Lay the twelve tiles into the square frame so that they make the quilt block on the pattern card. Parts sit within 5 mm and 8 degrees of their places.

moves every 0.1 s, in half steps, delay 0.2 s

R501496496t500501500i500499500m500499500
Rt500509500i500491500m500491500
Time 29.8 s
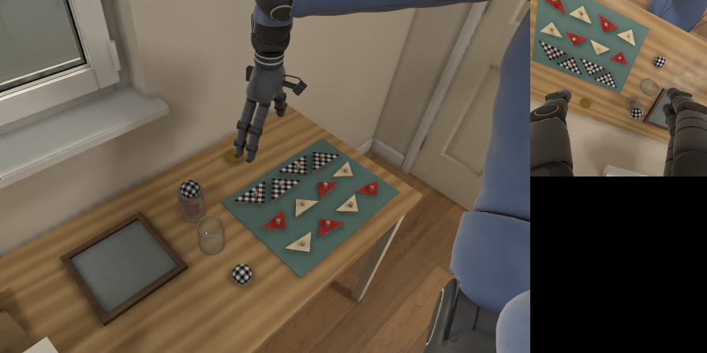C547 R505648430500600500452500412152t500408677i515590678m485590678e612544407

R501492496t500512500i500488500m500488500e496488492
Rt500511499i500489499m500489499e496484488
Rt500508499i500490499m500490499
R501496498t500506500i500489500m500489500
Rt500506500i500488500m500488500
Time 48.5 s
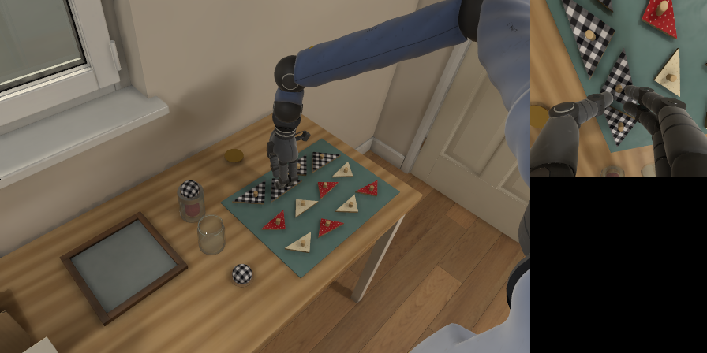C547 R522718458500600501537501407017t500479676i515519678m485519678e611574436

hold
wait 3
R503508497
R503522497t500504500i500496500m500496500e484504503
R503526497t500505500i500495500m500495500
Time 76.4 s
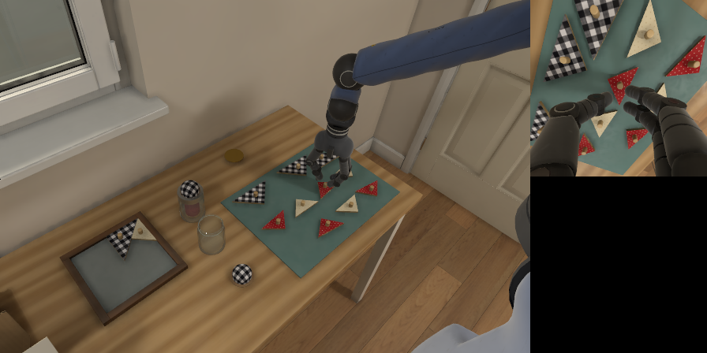C547 R558716457500600499592500461017t500479677i515520678m485519678e642568425

hold
hold
hold
hold
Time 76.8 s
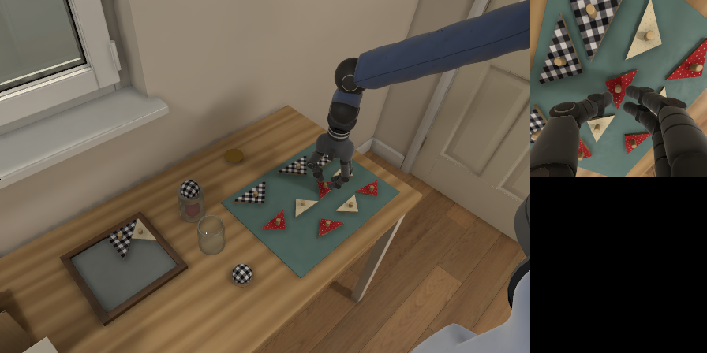C547 R559718457500600500592500461017t500479677i515520678m485519678e642569425

R499496497
hold
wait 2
R499510497
R497524497t500505500i500496500m500496500
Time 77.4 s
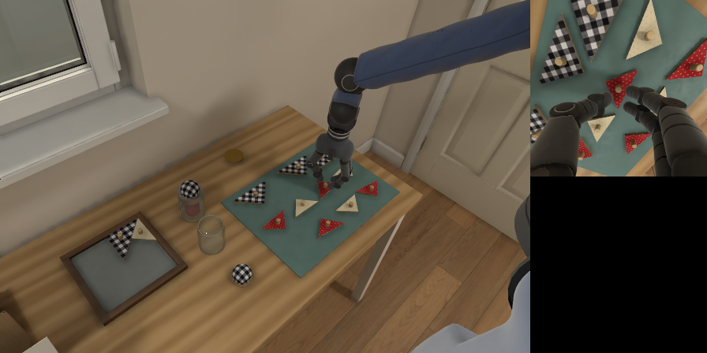C547 R558718457500600500592500461017t500479677i515520678m485519678e642569425

R497528497t500506500
R499522497t500506500i500495500m500495500
R501512496t500506500i500495500m500495500
Rt500506500i500495500m500495500
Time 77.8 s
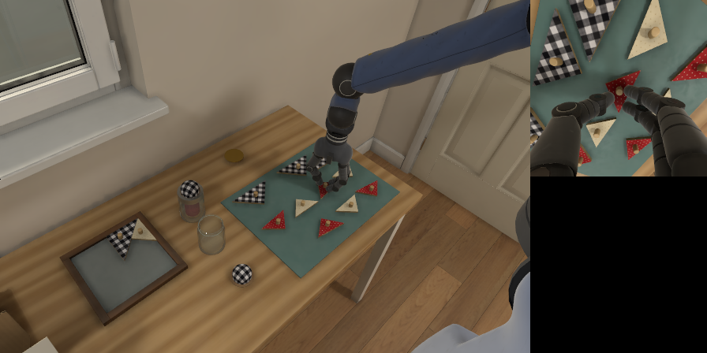C547 R558722457500600500592500461011t500483677i515517678m485517678e638569427

Rt500505500i500500499m500495500
Rt500500499i500500499m500495500
Rt500503499i500497499m500500499
Rt500505498i500493499m500499499
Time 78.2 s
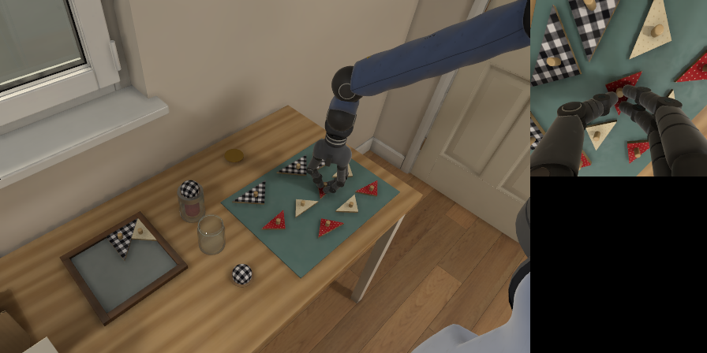C547 R558723457500600500592500461003t500488678i515516679m485511678e638569427

hold
Ri500494498
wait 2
R501482496
R498460493
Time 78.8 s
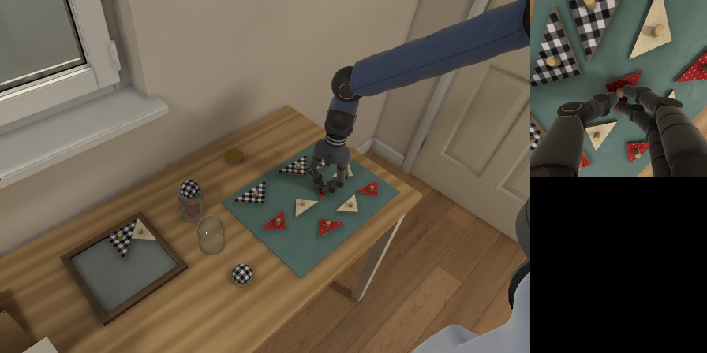C547 R558723457500600500592500461001t500488677i515515678m485509677e638569427

R472440484
R445430471500502500500
R421432460
R409438456
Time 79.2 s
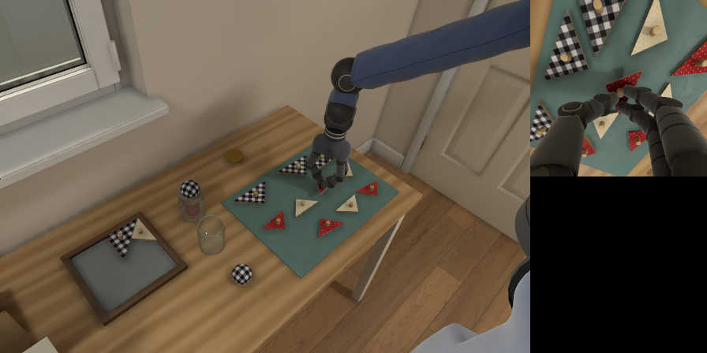C547 R554715455499600500592501461001t500489677i515516679m485509677e640569426

R404444454
R406444453499502497500
R409444452
R405440451500502500500
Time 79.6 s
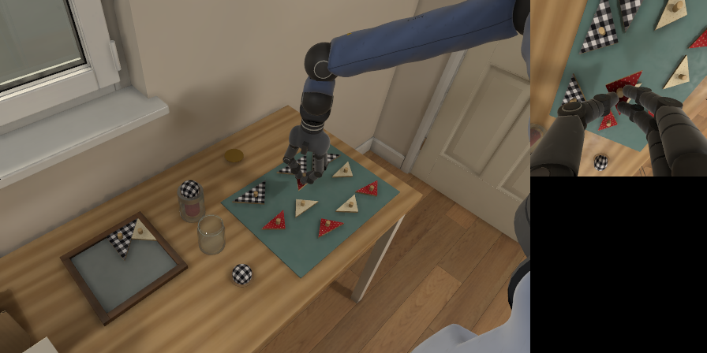C547 R535703447500600500592500460001t500489677i515516679m485509677e632568430

R409444452500502500500
R404446453e416484522
R402452452498502499500e409480518
R400454451500504500500
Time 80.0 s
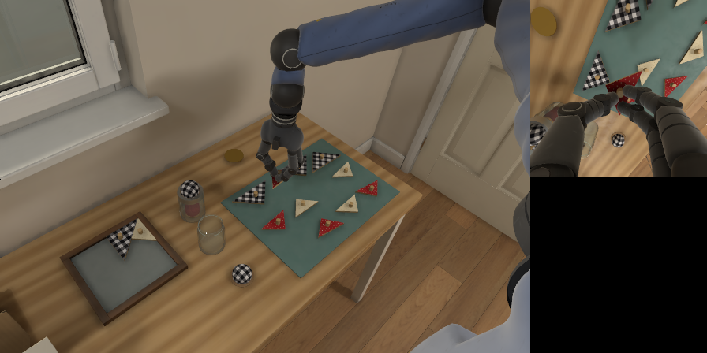C547 R515691438500600500591500459001t500489677i515516679m485509677e617566435

R401462449
R399468449500502500500
R397474448
R395480447498502499500e387492502
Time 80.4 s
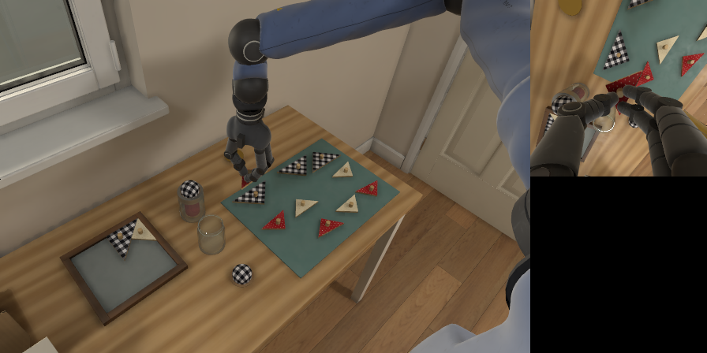C547 R497684430500600500590500457001t500489677i515516679m485509677e597562439

R395486447e387490497
R395492447499502502500e389492492
R396498445
R394504445501502503500
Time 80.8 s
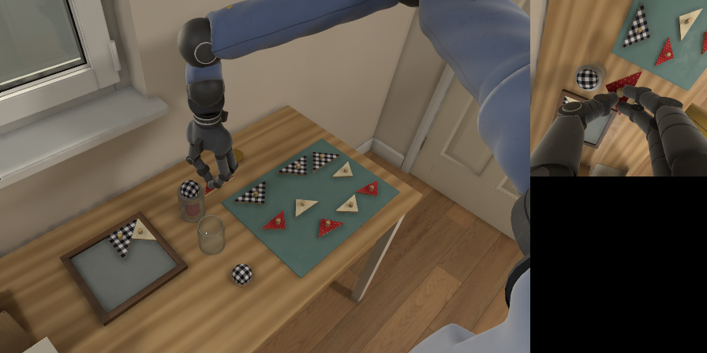C547 R471680419501600499590499456001t500489677i515516679m485509677e573560440

R400516447500502500500
R399526449500504500500
R406542453e396528471
R414560456501502503500e405536468
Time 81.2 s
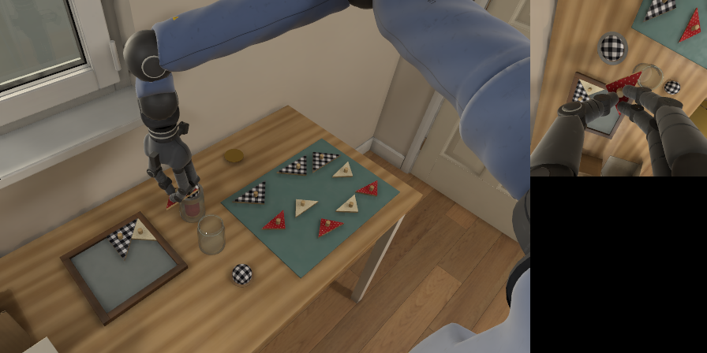C547 R449683409501600499589499454001t500489677i515516679m485509677e549561437

R429578461e416544467
R439586469501502503500
R448592472
R458590475
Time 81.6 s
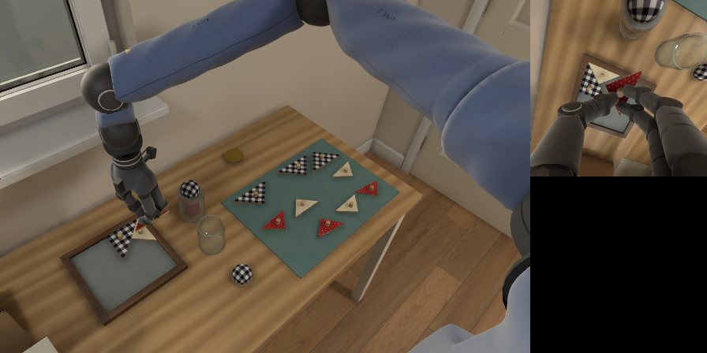C547 R431697401501600499588499453001t500489677i515516679m485509677e528567430

R472572484
R488550492
R499524497
R503506499
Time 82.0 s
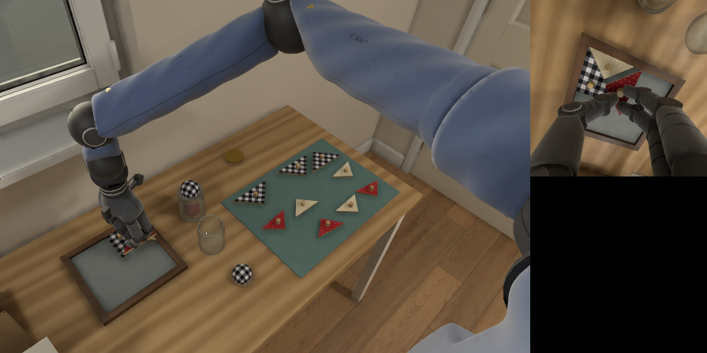C547 R423713397501600499588499452001t500489677i515516679m485509677e515578424

R503498499
hold
hold
hold
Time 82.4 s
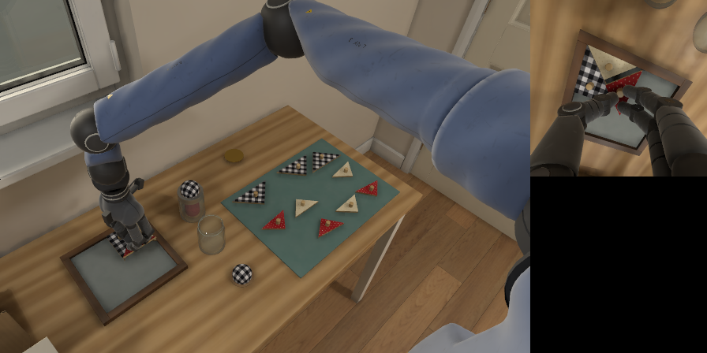C547 R423716397500600500588500452001t500489677i515516679m485509677e515581423

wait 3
R501504498500502500500
R498510499
R498514499
R499512497
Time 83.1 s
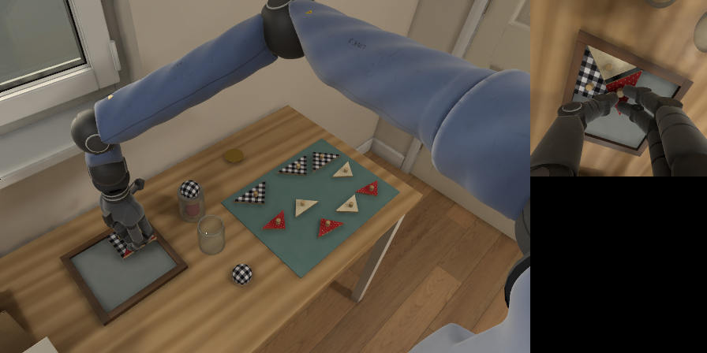C547 R423717397500600500588500452001t500489677i515516679m485509677e515581423

R501512496
R503510499
R501506504
R497504508
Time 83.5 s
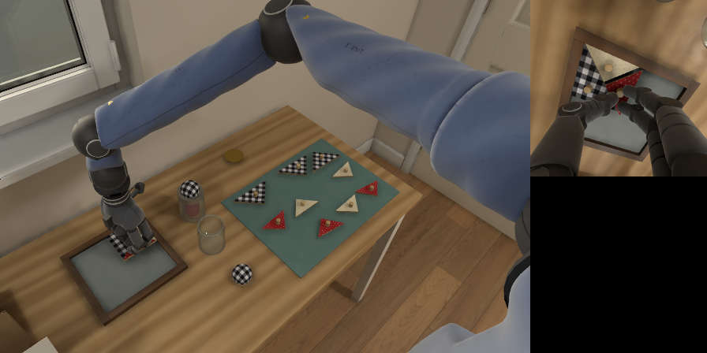C547 R422720397500600500588500452001t500489677i515516679m485509677e514583423

R497504503
R500504500
hold
hold
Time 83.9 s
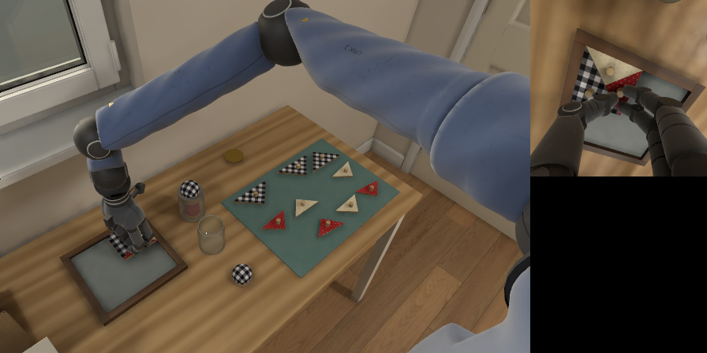C547 R422722398500600499588500452001t500489677i515516679m485509677e514584422

Rt500503499i500495499
Rt500501500i500498500
Rt500499500i500501500m500501500
Rt500498500i500502500m500503500
Rt500496500i500504500m500504500
Rt500495500i500505500m500505500
Rt500493500i500505500m500505501
Rt500493500i500504500m500505501
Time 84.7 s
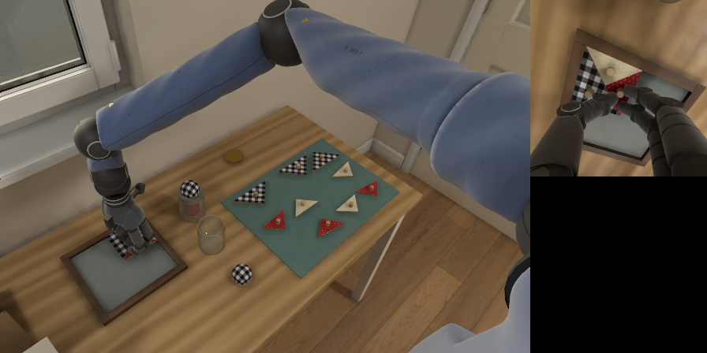C547 R422722398500600500588500452004t500487677i515517679m485511677e514584422

Rt500494500i500503500
Rt500496500
hold
Ri500501500
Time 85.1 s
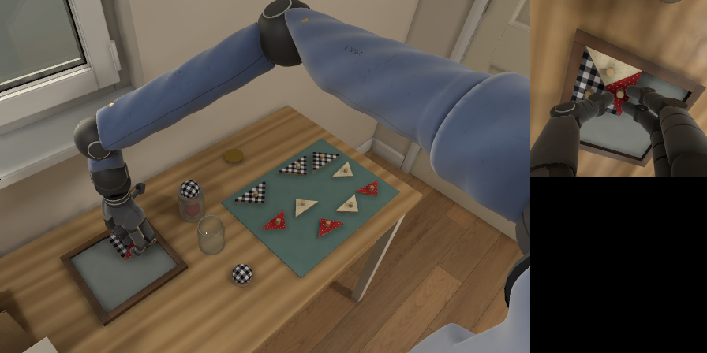C547 R422722399500600500588500452016t500480676i515521678m485516678e514584422

Rt500500501
R501494496
R501478496t500501501i500499500
R504454499t500499500m500502500e504474508
R512426508t500500499i500497500
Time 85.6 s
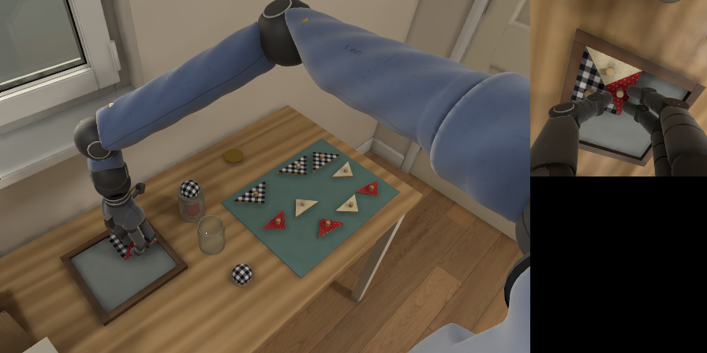C547 R422722398500600500588500452019t500478677i515523678m485517678e514584422

R523404514m500502500
R529392520t500501500
R538394526
R547402531501502498500e552448526
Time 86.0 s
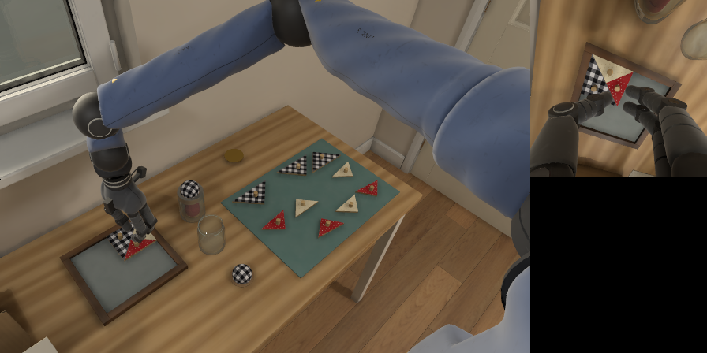C547 R425706401499600500588500452018t500479676i515520678m485519678e519576426

R555408538e562450528
R569424547e576460530
R581442555
R587460559e586452525
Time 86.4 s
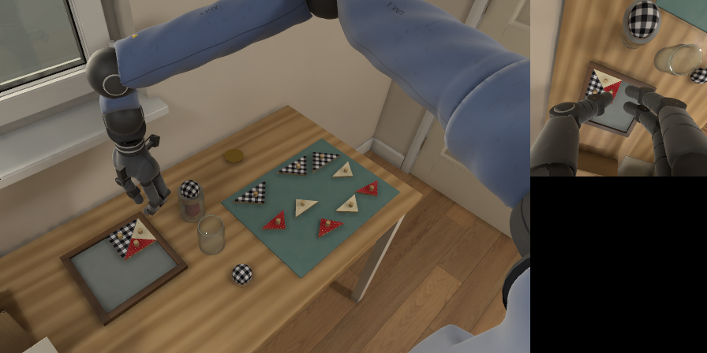C547 R435687408499600500587501451017t500479677i515520678m485519678e532564432

R591476561e588460522
R591484563e591482518
R594494564501502498500e595504518
R594496564e597506514
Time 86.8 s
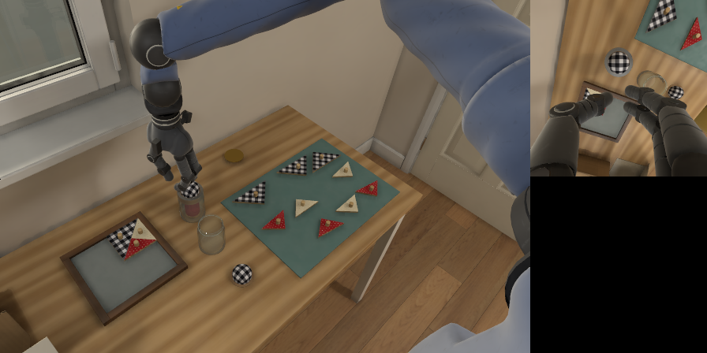C547 R454680420499600500587501451017t500479677i515520678m485519678e551556437

R592496563e598504510
R594504560e591510506
R591502561
R592508563
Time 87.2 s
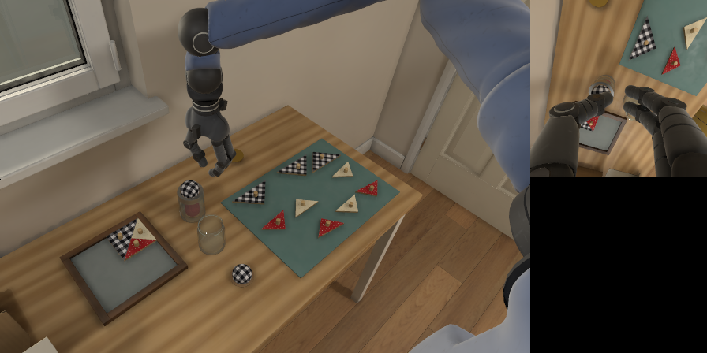C547 R474680433499600500587501450017t500479677i515520678m485519678e572556440

R594518564501502498500
R591520561
R589526560
R589530560
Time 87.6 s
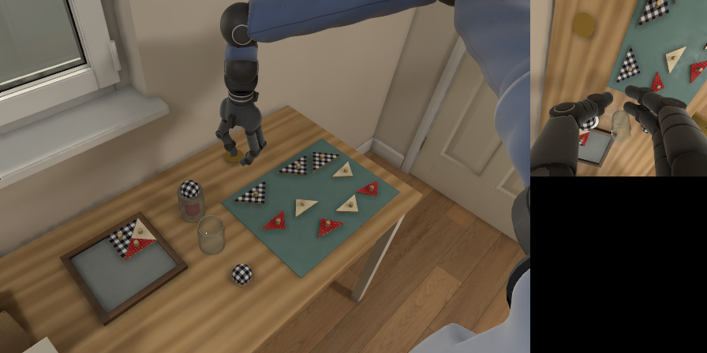C547 R494683447500600500586500450017t500479677i515520678m485519678e592558439

R587532559500502500500
R588538558
R586540557
R586540557
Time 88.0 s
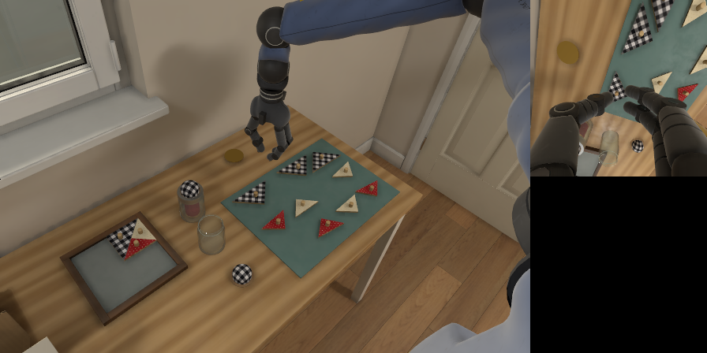C547 R513690459500600499586499449017t500479677i515520678m485519678e608562437

R586542557
R584540556
R586542557
R586540557502502501500
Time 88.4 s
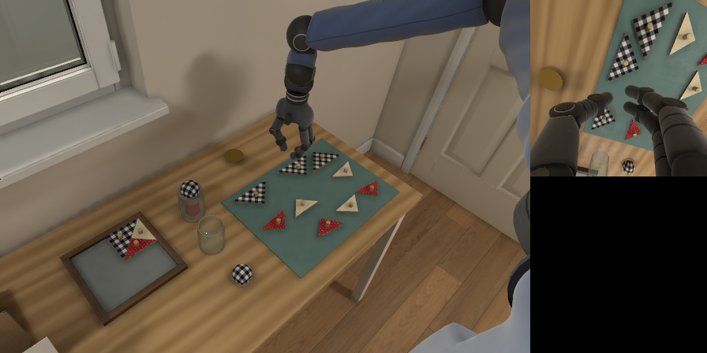C547 R531700471500600499586499449017t500479677i515520678m485519678e619565434

R586540557
R583540554
R574540549
R552538533
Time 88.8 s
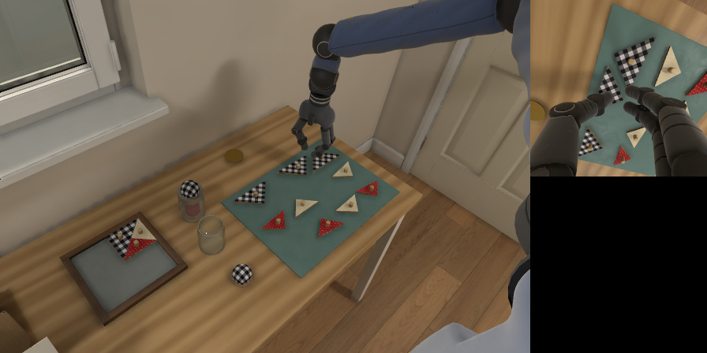C547 R549709484500600499585499448017t500479677i515520678m485519678e627568432

R528532516
R511518504
hold
hold
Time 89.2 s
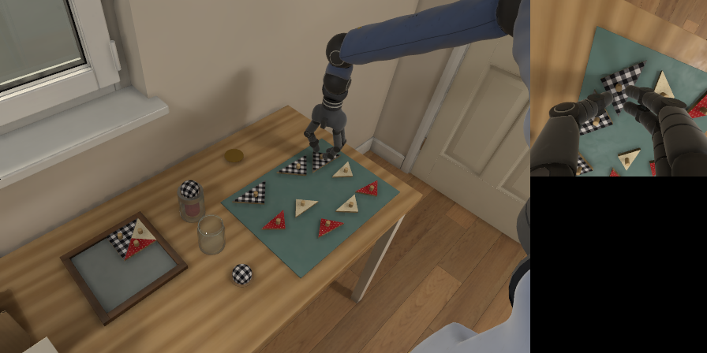C547 R559717490500600499586499448017t500479677i515520678m485519678e628569431

hold
R501512498
R501526498t500504500i500496500m500496500e468504512
R501532498t500505500i500495500m500495500e467504510
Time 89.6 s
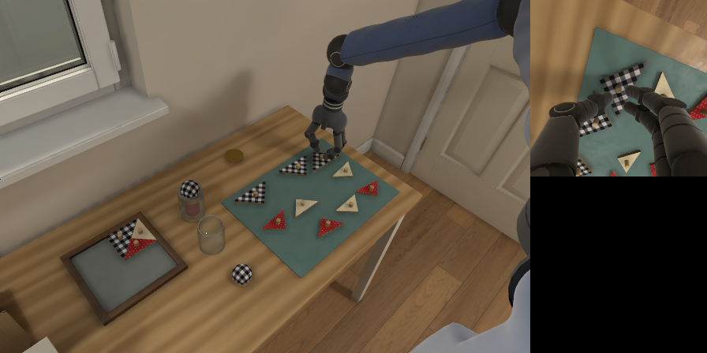C547 R559718490500600500585500448017t500479677i515520678m485519678e628569431

R498522499t500505500i500495500m500495500e477512507
R503512497t500505500i500495500m500495500e486512504
Rt500504500i500499500m500495500e489504502
R504506495t500505500m500495500
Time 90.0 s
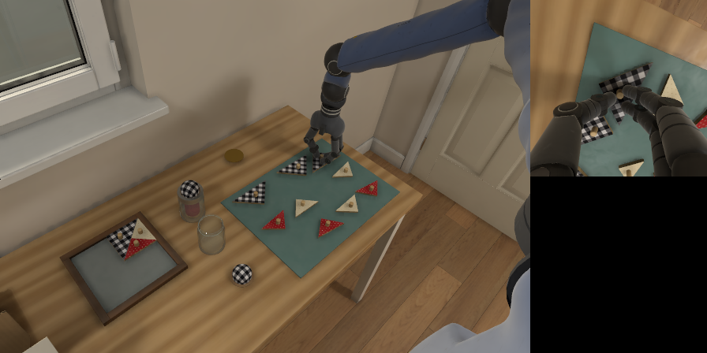C547 R559723490500600500585500448008t500485676i515515678m485515678e624570433

Rt500499500i500501500m500495500
Rt500501499i500498499m500499499
Rt500503499i500495499m500499499
Rt500504499i500496499
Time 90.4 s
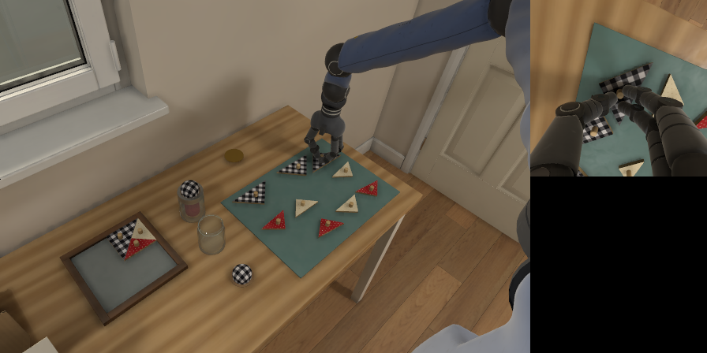C547 R559723490500600500585501448003t500487677i515516678m485510678e624570433

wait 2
R502484494
R497464490
R475442475500502500500i500496499
R452432456500506500500
R430436440500508500500
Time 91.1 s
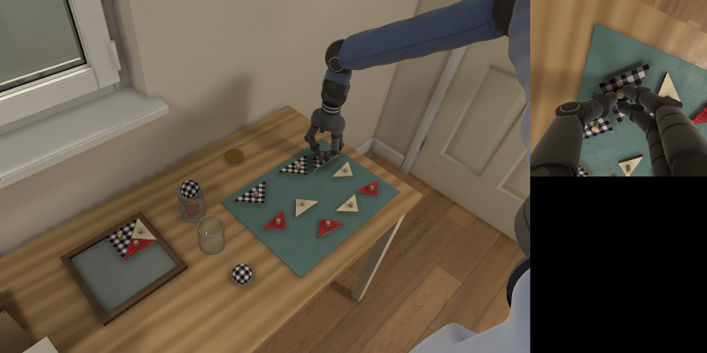C547 R558719489500600500585500448002t500487676i515515678m485509677e626570432

R420444432501510498500
R416450429499512497500
R415450428498512499500
R416450429497512501500
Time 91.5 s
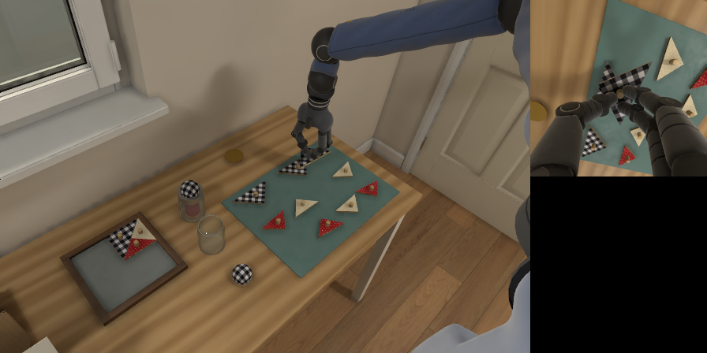C547 R543707478500600501582501443002t500487676i515515678m485509677e627568432

R416448429498514499500e452488515
R416448429498514499500e444488515
R415448429500514500500e444488515
R419454428498516499500e440490513
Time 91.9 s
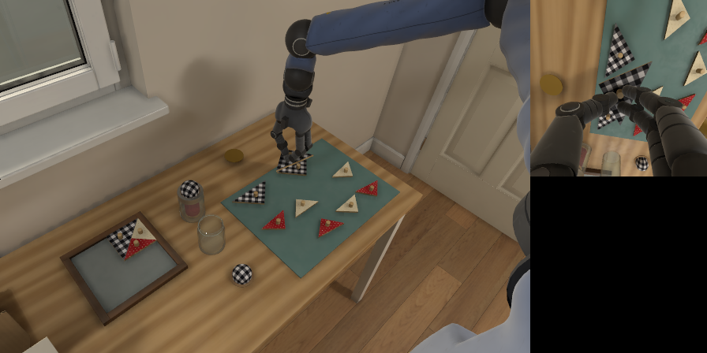C547 R525697464500600500576500435002t500487676i515515678m485509677e620566434

R416454429498516499500e433490515
R415456429498516499500e429490516
R411460425500516500500e420492511
R412468423500516500500e416492509
